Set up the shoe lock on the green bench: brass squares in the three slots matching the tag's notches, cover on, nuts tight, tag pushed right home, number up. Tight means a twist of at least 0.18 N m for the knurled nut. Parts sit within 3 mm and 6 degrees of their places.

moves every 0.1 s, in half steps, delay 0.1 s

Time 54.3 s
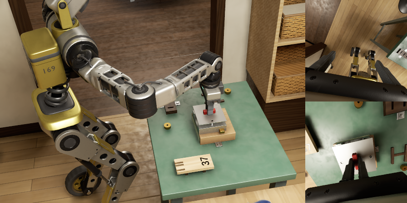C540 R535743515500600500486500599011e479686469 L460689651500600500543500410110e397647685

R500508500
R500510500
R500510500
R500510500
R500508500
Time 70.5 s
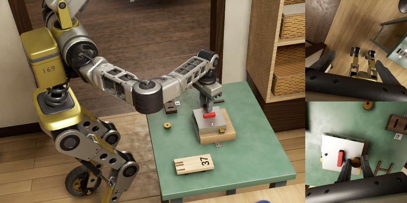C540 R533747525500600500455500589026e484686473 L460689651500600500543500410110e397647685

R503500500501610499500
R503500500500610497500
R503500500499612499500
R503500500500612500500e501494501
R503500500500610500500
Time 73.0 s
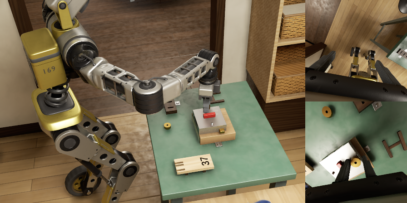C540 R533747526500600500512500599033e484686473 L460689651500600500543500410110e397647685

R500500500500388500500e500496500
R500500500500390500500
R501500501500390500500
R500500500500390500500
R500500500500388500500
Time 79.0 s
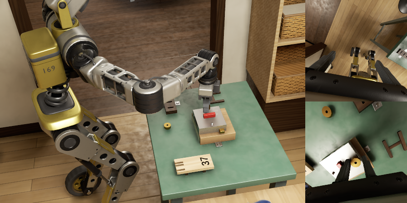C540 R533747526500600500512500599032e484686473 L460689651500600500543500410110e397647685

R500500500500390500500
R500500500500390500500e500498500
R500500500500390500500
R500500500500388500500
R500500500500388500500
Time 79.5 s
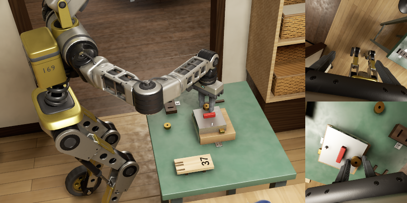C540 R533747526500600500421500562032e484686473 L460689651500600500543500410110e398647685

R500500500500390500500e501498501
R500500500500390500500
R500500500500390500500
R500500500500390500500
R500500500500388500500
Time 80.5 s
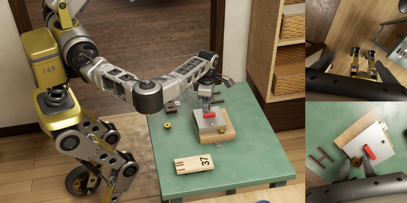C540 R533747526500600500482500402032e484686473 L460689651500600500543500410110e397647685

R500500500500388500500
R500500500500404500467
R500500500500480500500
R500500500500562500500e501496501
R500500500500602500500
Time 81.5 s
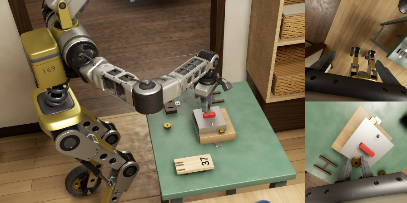C540 R533747525500600500442500419025e484686473 L460689651500600500543500410110e397647685

R501500501500610500500
R501500501500610500500
R501500501500612500500
R501500501500612500500
R501500501500610500500e501494501
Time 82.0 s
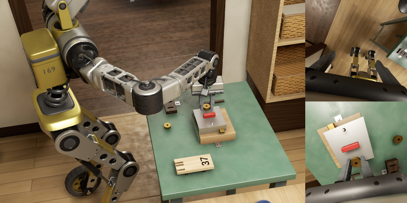C540 R533747525500600500400500508025e484687473 L460689651500600500543500410110e397647685

R501500501500610500500
R501500501500612500500
R501500501500612500500
R501500501500610500500
R501500501500610500500
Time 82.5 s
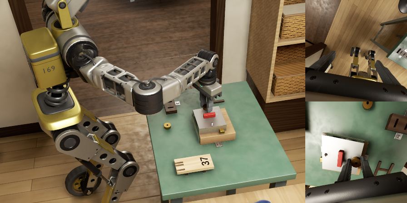C540 R533747525500600500455500589025e484686473 L460689651500600500543500410110e398647685

R503500500500612500500e503496503
R503500500500612500500
R503500500500612500500
R503500500500610500500
R503500500500610500500e500492503
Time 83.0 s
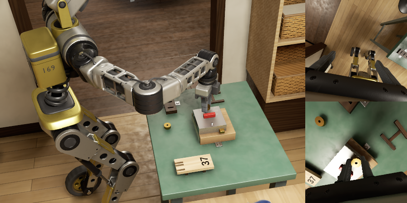C540 R533747525500600500554500584025e484686473 L460689651500600500543500410110e397647685

R503500500500612500500
R503500500500612500500
R501500499500612500500
R501500499500612500500
R501500499500604500500
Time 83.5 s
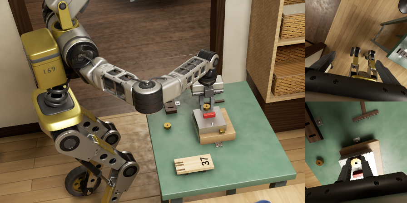C540 R533747526500600500600500497025e484686473 L460689651500600500543500410110e397647685

R501500499500564500500
R501500499500524500500
hold
hold
R500500500500456500510
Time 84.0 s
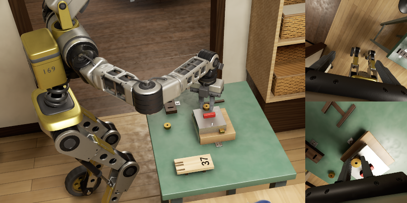C540 R533747525500600500591500459025e484686473 L460689651500600500543500410110e397647685

R500500500500412500508e501494501
R500502500500396500500
R500500500500396500500
R500500500500394500500
R500500500500394500500
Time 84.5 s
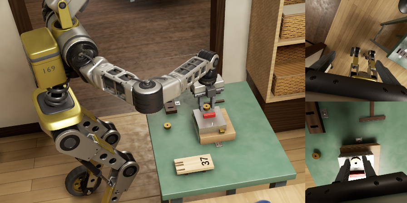C540 R533747525500600500593500537033e484686473 L460689651500600500543500410110e398647685

R500500500500394500500
R500500500500396500500e500498500
R500500500500396500500
R500500500500394500500
R500500500500394500500
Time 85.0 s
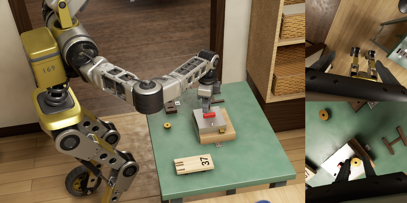C540 R533748525500600500522500598033e484686473 L460689651500600500543500410110e397647685

R500500500501396499500e497494500
R500500500500396500500
R500498500500394500500
R500500500500394500500
R500502500500394500500
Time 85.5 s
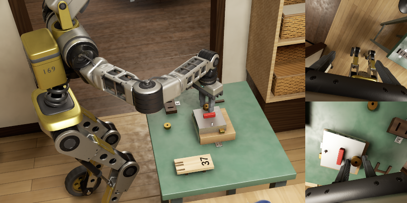C540 R533747525500600500431500572033e484686473 L460689651500600500543500410110e397648685

R500500500500396500500
R500500500500396500500
R500500500500394500500e500494500
R500500500500408500467
R500500500500480500500
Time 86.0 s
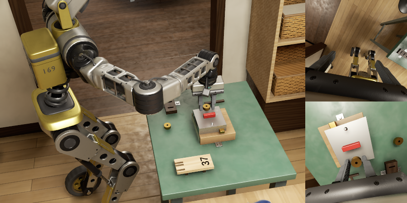C540 R533747525500600500401500484031e484686473 L460689651500600500543500410110e398647685

R501500501500558500500
R501500501500596500500
R501500501500602500500
R501500501500604500500
R501500501500604500500
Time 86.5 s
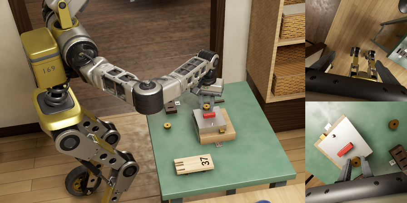C540 R533747525500600500409500541025e484687473 L460689651500600500543500410110e398647685

R501500501500602500500e500496500
R501500501500602500500
R501500501500604500500
R501500501500604500500
R501500501500602500500e499492501
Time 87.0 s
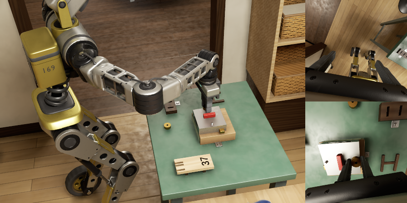C540 R533748525500600500480500598025e484687473 L460689651500600500543500410110e397647685

R501500501500602500500
R501500501500602500500
R501500501500596500500
R501500501500560500500
R501500501500522500500
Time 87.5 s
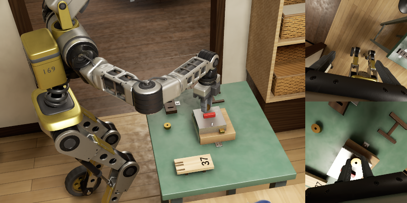C540 R533748525500600500564500577025e484686473 L460689651500600500543500410110e397647685

hold
hold
R501500501500524500500
R501500501500550500500
R501500501500560500500
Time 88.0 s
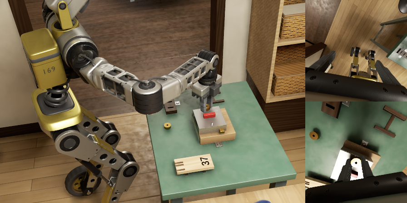C540 R533748525500600500575500566025e484686473 L460689651500600500543500410110e397647685

R501500501500562500500
R501500501500562500500
R501500501500558500500
R503500500500538500500
hold
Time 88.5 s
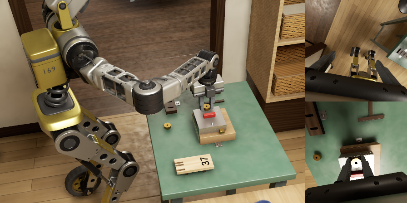C540 R533748526500600500598500520026e484687473 L460689651500600500543500410110e397647685

hold
R501500501499500499510
hold
R500500500500500500500
hold
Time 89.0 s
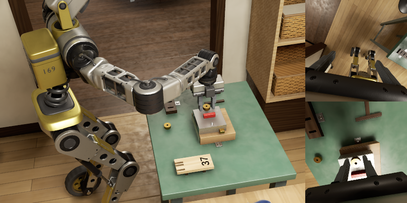C540 R533748526500600500599500517036e485686473 L460689651500600500543500410110e397647685

hold
hold
R500486500
R500472500500496500506e497490497
R493456498500470500500e493484496
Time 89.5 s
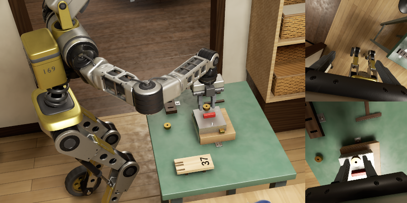C540 R533746526500600500599500517036e484686473 L460689651500600500543500410110e397647685

R482450498500440500500
R463460496500418500500
R449476493500406500500
R441494492500400500500
R438506492500398500500
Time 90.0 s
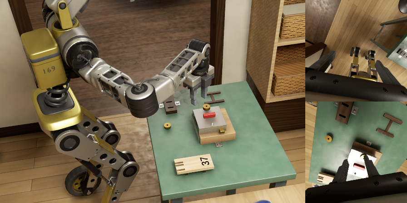C540 R525736524500600500567500574042e480686469 L460689651500600500543500410110e397647685

R438516492500398500500
R441520492500400500500
R444526492499400501500
R445532494499398501500
R448536494501398501500
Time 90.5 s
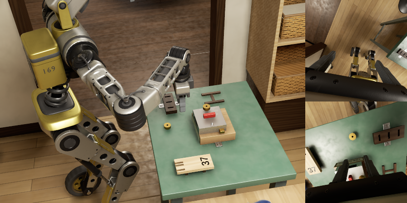C540 R508741522500600500480500598042e471691462 L460689651500600500543500410110e398647685

R452540493501400501500
R458546493500400500500
R466550496500400500500
R476548498500412500500
R487542498500430500500
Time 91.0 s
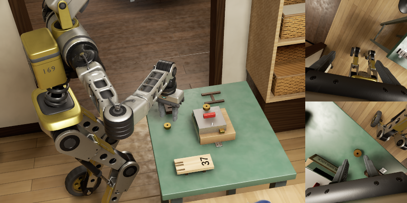C540 R497753521500600500410500543042e462695458 L460689651500600500543500410110e398647685

R494524500500458500500
hold
R500500500
hold
R501500499500498500500
R500506500500486500500
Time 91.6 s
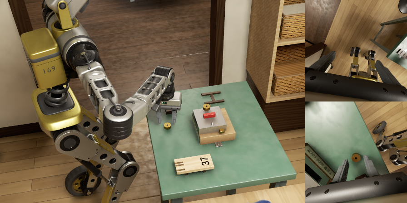C540 R496758521500600500402500518042e461695458 L460689651500600500543500410110e397647685

R500512500500472500500
R500518500500470500500
R500520500500476500500
R500522500500486500500
R500520500
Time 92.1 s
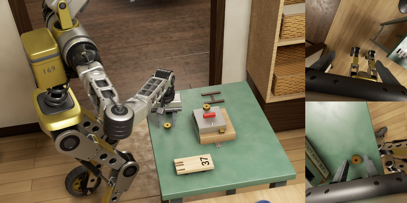C540 R496761521500600500400500498042e462695458 L460689651500600500543500410110e397647685

R500514500
hold
R500500500
hold
R500500500500500500460
R500500500500500500460
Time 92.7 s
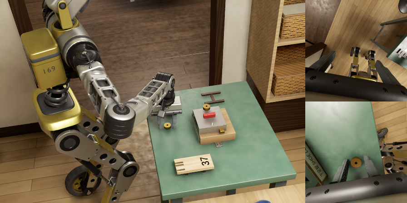C540 R496764521500600500400500496042e463695458 L460689651500600500543500410110e397647685

R500500500500500500460
hold
hold
hold
R500484500500494500500
R503466500500482500500
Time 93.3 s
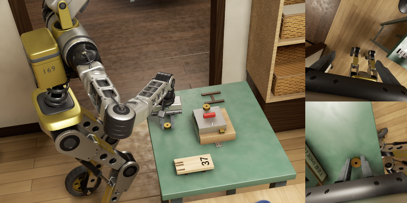C540 R496764521500600500400500496025e463695458 L460689651500600500543500410110e397647685

R514440495500452500500
R530422488499424501500
R552418479499408501500
R570426473500400500500
R585438468500398500500
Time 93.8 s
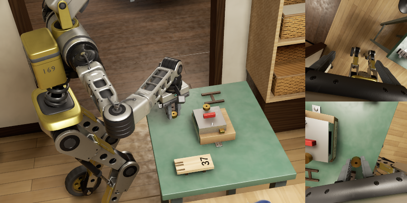C540 R504746517500600500420500440025e463694458 L460689651500600500543500410110e397647685

R593452465500396500500
R599470462499396499500
R599486462499398499500
R585508468499410499500
R565526475499426499500
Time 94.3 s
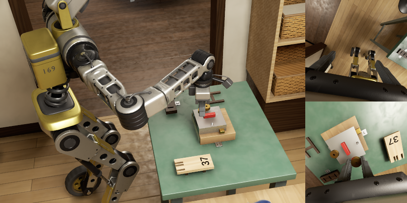C540 R529737508499600500501500400025e472691463 L460689651500600500543500410110e397647685

R535534484499454499500e512496510
R513532493499478499500e501498504
R501520499e497500500
Re497502500
hold
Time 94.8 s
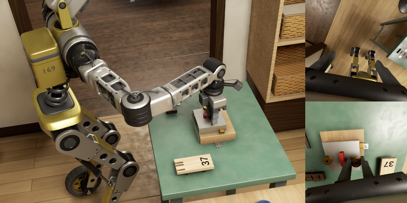C540 R536743505500600500530500405025e476691466 L460689651500600500543500410110e397647685

hold
hold
R500504500
R500508500
R500510500
R500512500
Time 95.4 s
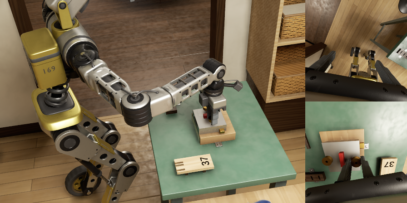C540 R536744505500600500530500405025e476691465 L460689651500600500543500410110e397647685

R500512500
R500510500
hold
hold
R500502500500544500500
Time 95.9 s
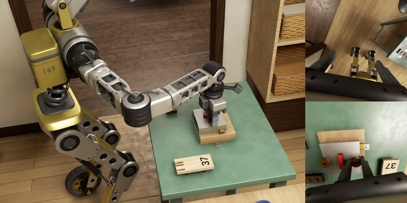C540 R536747505500600500530500405025e476691465 L460689651500600500543500410110e398647685

R500502500500590500500
R500502500500608500500
R500502500501610499500
R500502500501610499500
R500502500500608500500
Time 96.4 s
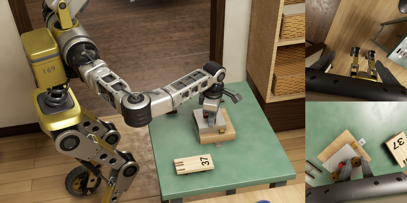C540 R536747505500600500459500409025e476691465 L460689651500600500543500410110e398647685

R500502500500608500500
R500502500500610500500
R500502500500610500500e500494500 Le500500500
R500502500500610500500
R500502500500610500500
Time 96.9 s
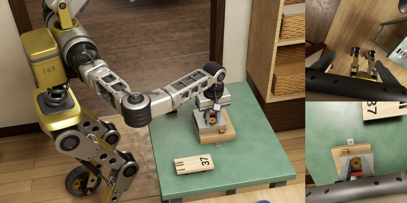C540 R536747505500600500401500486025e476691465 L460689651500600500543500410110e397647685

R500502500500608500500
R500502500500608500500
R500502500500610500500
R500502500500610500500
R500502500500610500500
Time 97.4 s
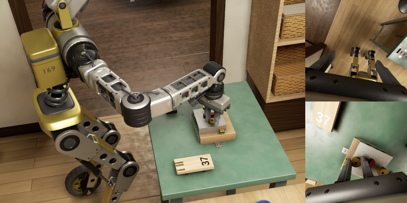C540 R536747505500600500436500577025e476691465 L460689651500600500543500410110e397647685

R500502500500610500500
R500502500500608500500
R500502500500608500500
R500502500500610500500e501494501 Le501500499
R500502500500610500500
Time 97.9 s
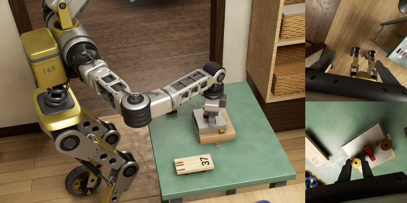C540 R536747505500600500531500595025e476692465 L460689651500600500543500410110e397647685

R500502500500610500500
R500502500500608500500
R500502500500608500500
R500502500500610500500
R500502500500610500500
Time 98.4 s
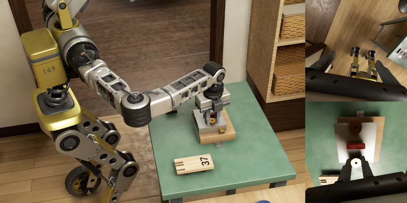C540 R536747505500600500597500524025e476691465 L460689651500600500543500410110e397647685

R500502500500610500500
R500502500500602500500
R500502500500564500500
hold
R500502500500504500500
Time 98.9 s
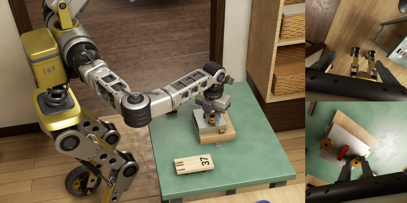C540 R536747505500600500580500441025e476691465 L460689651500600500543500410110e397647685

hold
hold
R500502500500454500510
R500502500500408500508
R500502500500388500500
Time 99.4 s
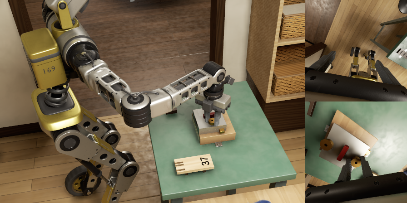C540 R536747505500600500586500449025e476692465 L460689651500600500543500410110e397647685

R500500500500388500500e500494500
R500500500500388500500
R501500499500388500500
R500500500500390500500
R500498500500390500500
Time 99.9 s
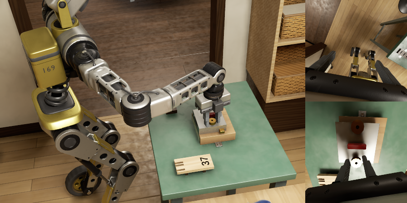C540 R536747505500600500588500548033e476691465 L460689651500600500543500410110e397647685

R500498500500390500500
R500500500500390500500
R500502500500388500500
R500500500500388500500
R500498500500390500500
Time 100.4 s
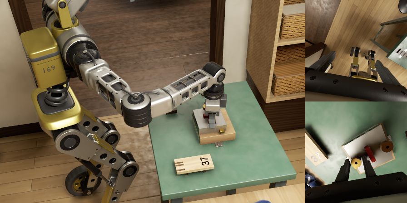C540 R536747505500600500505500600033e476691465 L460689651500600500543500410110e397647685

R500500500500390500500
R500500500500388500500
R500500500500388500500
R500500500500390500500e500492500 Le499500499
R500500500500390500500
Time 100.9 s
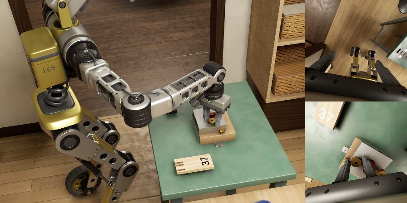C540 R536747505500600500417500555033e476692465 L460689651500600500543500410110e397647685

R501498501500390500500
R500502500501390501500
R500500500501388501500
R500500500500388500500
R500500500500390500500
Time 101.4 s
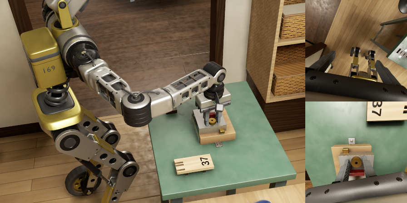C540 R536747505500600500410500457033e476691465 L460689651500600500543500410110e397647685

R500500500500390500500
R500500500500390500500
R500500500500388500500
R499500499500388500500
R500500500500404500467
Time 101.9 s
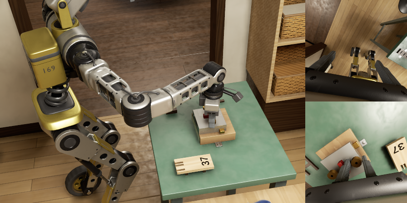C540 R536747505500600500490500401033e476691465 L460689651500600500543500410110e397647685

R500500500500482500500
R500500500500564500500
R500500500500602500500
R500500500500610500500
R500500500500612500500e500492500 Le499500499
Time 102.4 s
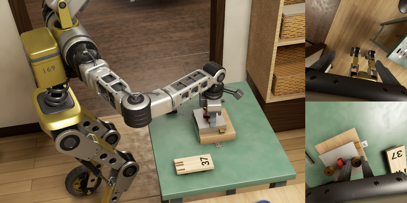C540 R536747505500600500487500401026e476692465 L460689651500600500543500410110e397647685

R500500500500612500500
R500500500500610500500
R500500500500610500500
R500500500500610500500
R500500500500612500500
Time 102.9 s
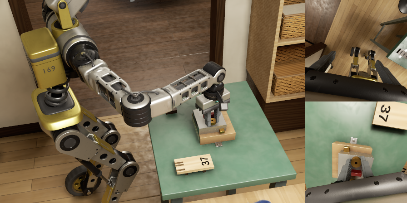C540 R536747505500600500408500460026e476691465 L460689651500600500543500410110e397647685

R500500500500612500500
R500500500500610500500
R500500500500610500500
R500500500500612500500
R500500500500612500500
